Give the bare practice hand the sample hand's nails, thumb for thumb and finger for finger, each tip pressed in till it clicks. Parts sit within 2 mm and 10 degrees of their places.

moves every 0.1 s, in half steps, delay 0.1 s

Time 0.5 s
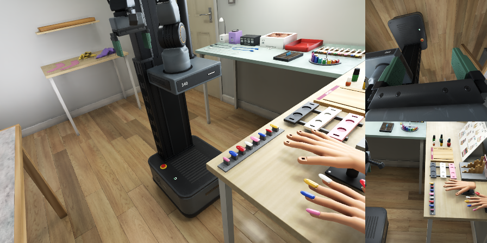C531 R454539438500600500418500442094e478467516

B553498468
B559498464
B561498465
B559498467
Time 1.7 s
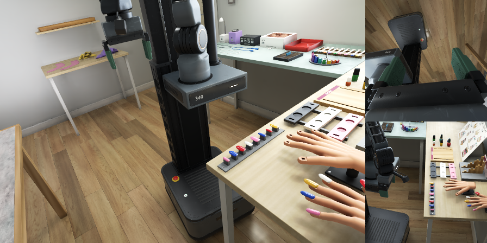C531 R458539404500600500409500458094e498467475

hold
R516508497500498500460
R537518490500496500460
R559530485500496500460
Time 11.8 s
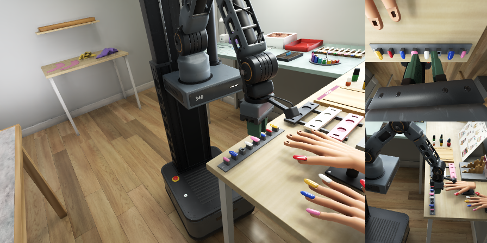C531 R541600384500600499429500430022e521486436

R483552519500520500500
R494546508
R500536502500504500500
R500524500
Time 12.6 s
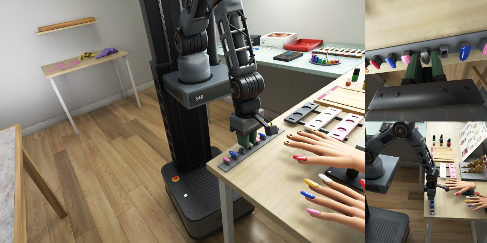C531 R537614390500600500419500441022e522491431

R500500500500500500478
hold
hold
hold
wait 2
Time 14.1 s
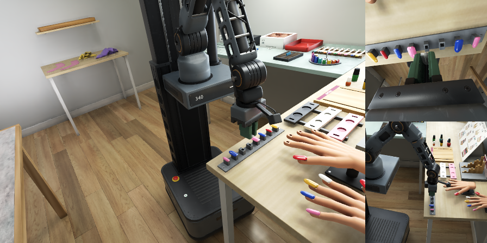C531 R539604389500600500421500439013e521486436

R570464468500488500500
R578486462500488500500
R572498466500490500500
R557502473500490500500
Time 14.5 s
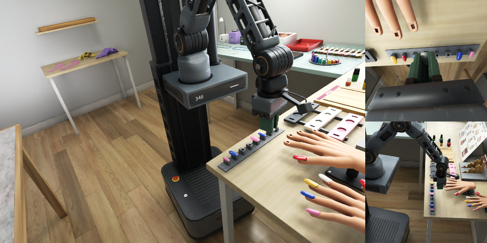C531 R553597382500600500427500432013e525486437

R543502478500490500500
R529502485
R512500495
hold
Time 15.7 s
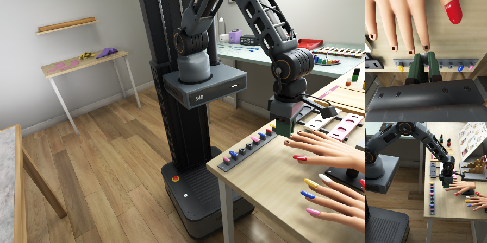C531 R561600378500600500431500428013e531492433

R498522498
R498516500
R498512500
R498512502
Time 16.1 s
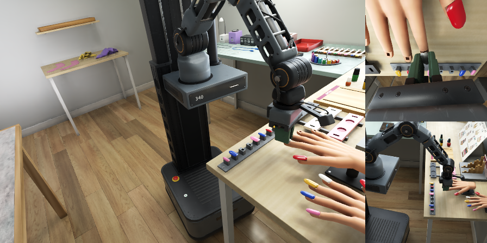C531 R560604378500600500431500428013e532495431

R498514504
R498518504
R498520506
R496522506
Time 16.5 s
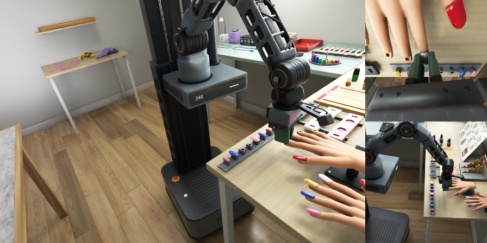C531 R560604378501600498431499428013e532495431

R496516504
R498506502
R498502502
hold
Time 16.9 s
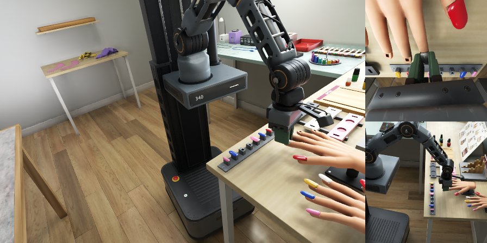C531 R560605378500600499431500428013e532495431

hold
R498502500502500500510
hold
hold
hold
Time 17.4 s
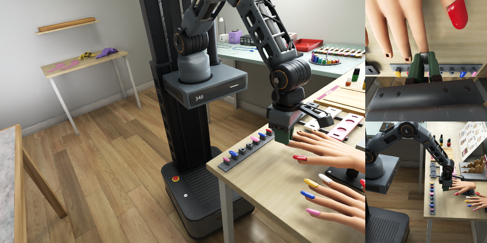C531 R560605378500600500431500427013e532495431

hold
hold
R502492502
R502480502
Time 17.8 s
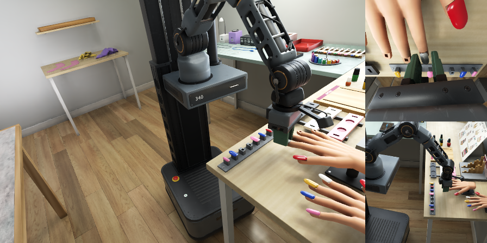C531 R560605378500600500431500428023e532495431

R501470514500502500500
R504470536500506500500
R509478563500510500500
R514488583500512500500
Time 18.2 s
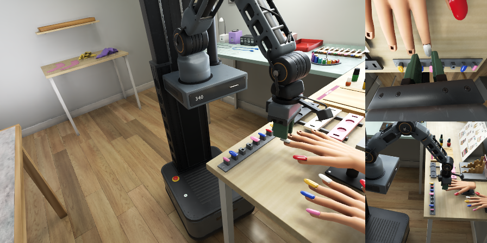C531 R560600381500600500430500429023e531491434

R515498595500512500500
R515508599500514500500
R514526587500514500500
R509548565502512500500
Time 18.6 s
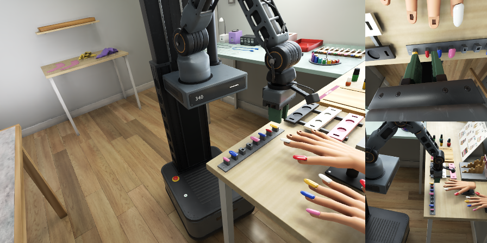C531 R563599400500600499423500436023e532484444

R504558536502508500500
R501554516
R500540506500502500500
R500526500
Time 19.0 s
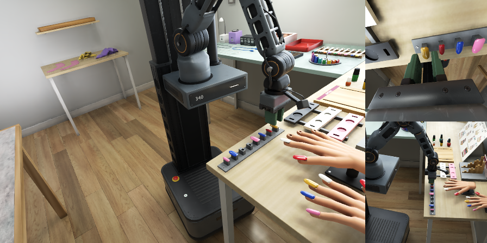C531 R565610410500600500420500441023e537487443

R500514498
R500506500
R500502500
hold
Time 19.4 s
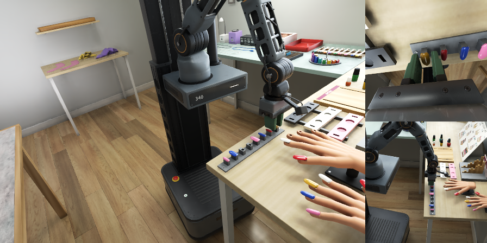C531 R565614410500600500419500441023e538490441

hold
R500500500500500500477
hold
hold
hold
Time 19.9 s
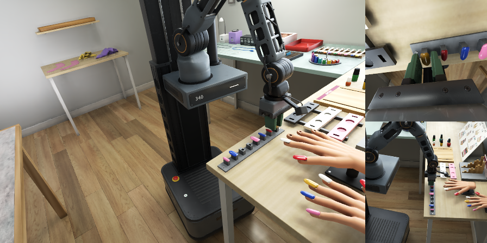C531 R565614410500600500419500441017e538490441

hold
hold
R500492500
R500482500
R500464498
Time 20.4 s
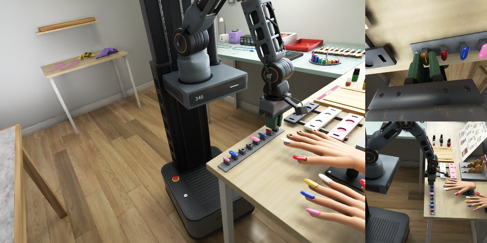C531 R565613410500600500419500441015e538489442

R500448494
R501438474
R505436446500502500500
R508450422
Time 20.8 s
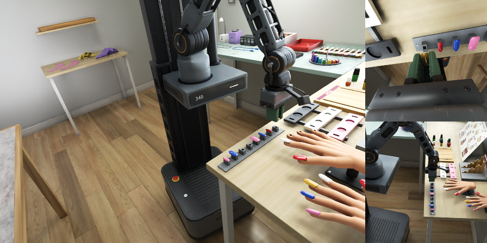C531 R565603408500600500419500441015e534484446

R508476414
R506496422
R505502438
R504502462
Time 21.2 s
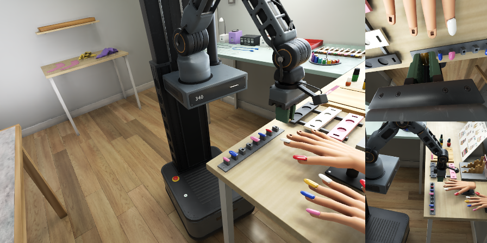C531 R566597391500600500419500442015e533487441

R501502484
hold
R500500500
hold
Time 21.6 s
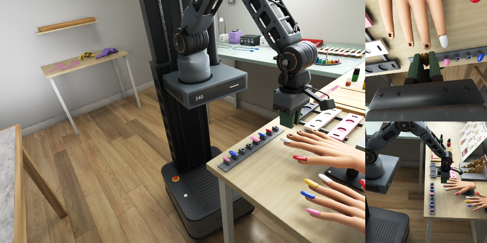C531 R567597386500600500419500442015e533489438

R500506498
R496518498500502500500
R494528496
R496528498
R498522498
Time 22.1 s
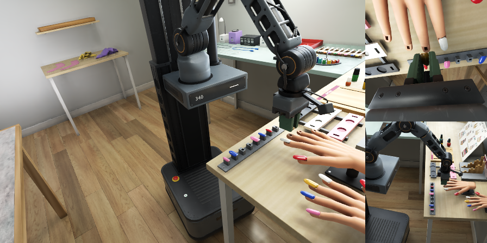C531 R566600386500600500418500442015e534491436

R500516500
R498514500
R498512502
R498514504
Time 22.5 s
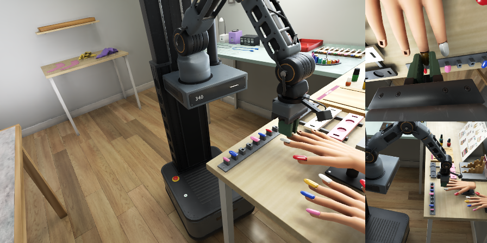C531 R566604385500600499418500442015e535493435

R498516506
R496520506
hold
R496512504
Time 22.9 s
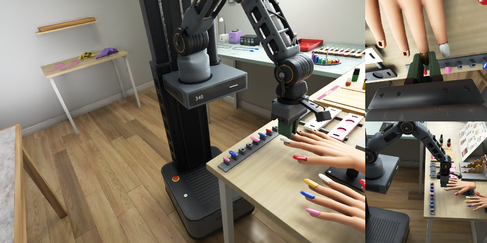C531 R566605385501600498418500442015e535493435

R498504502
R498502502
R498500502
hold
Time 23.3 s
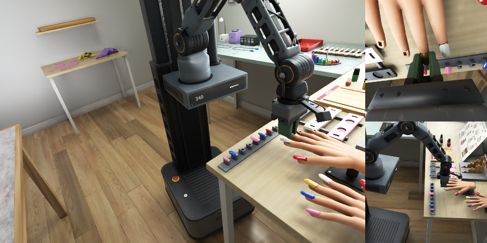C531 R566605385500600499418500442015e535493435

hold
R498500502502500500510
R498500502502500500505
hold
hold
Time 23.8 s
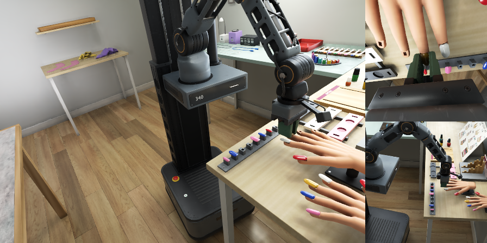C531 R566605385500600500418500442017e535493435

hold
hold
hold
hold
hold
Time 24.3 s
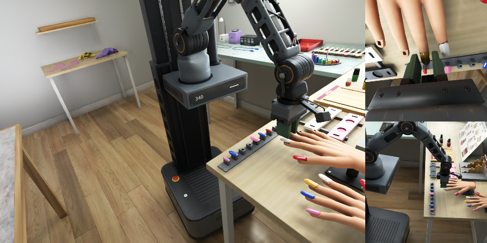C531 R566605386500600500418500442020e535493434

hold
R500494500
R500480500
R490470509
R473470527
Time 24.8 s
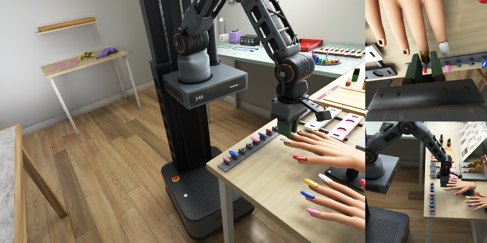C531 R566603386500600500418500442020e534492435

R454482544
R441496555500498502500
R443520553
R456546542
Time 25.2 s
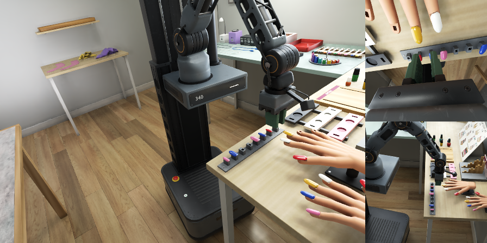C531 R557599394500600500419500442020e529485441

R473558525
R487554511
R498542504
R500528500
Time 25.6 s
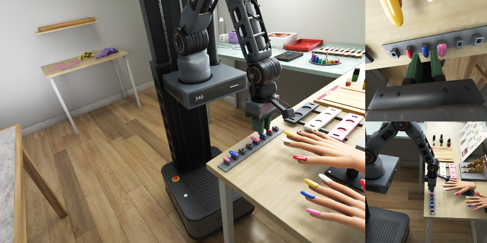C531 R551610400499600500419500442020e529487438

R500516500
hold
hold
hold
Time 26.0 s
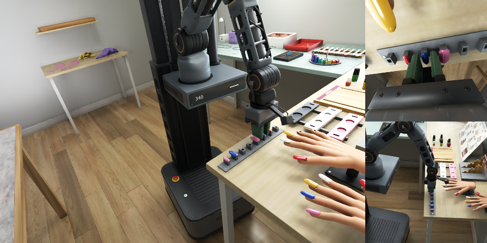C531 R551614400499600500419500442020e531490436

R500500500500500500480
hold
hold
hold
hold
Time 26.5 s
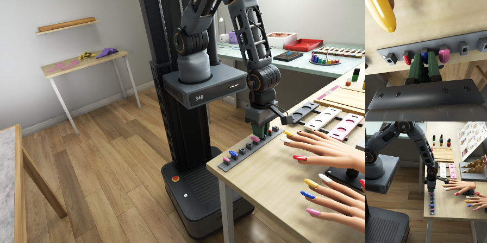C531 R551614400499600500419500442012e531490436

hold
R500494500
R500484500
R502472498
R504458498500504500500
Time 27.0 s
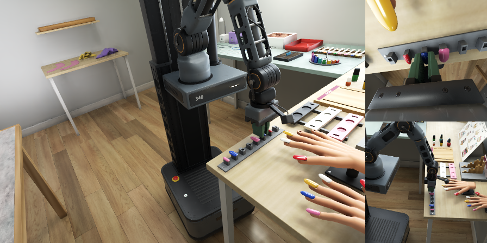C531 R551612400499600500419500442011e530489437

R512446495500508500500
R529436487500510500500
R551444477500512500500
R574464468500514500500
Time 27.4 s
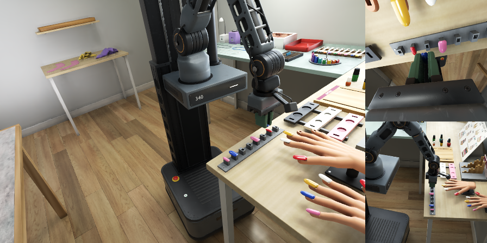C531 R554602399499600500416499445011e528484442

R582486466500514500500
R576498470500512498500
R559502475500512498500
R545502480500510498500
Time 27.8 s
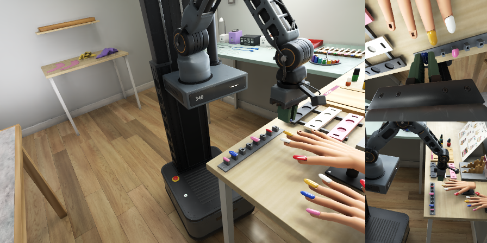C531 R569597392499600500411499454011e534487441

R531502488500508500500
hold
R502500498
hold
